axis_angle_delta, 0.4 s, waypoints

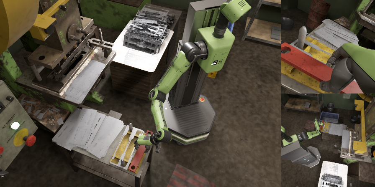R 415 -573 665, 10 -14 -99, -62 -78 4, 36, tips 16 21 124, 20 73 125, 4 72 125, -13 72 122. Base. Camera 948 -753 1978, -58 18 -79, 28 96 1

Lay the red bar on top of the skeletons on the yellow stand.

position: 1.1 -0.2 4.3; rotation: -0.23 0.17 0.96 6.4; gripper: 2.1; thumb: 0.2 3.0 -0.9; index: 0.0 -1.8 -0.5; middle: 0.1 -1.0 -0.3; ring: 0.0 -0.5 -0.1
base: 0.0 0.0 0.0
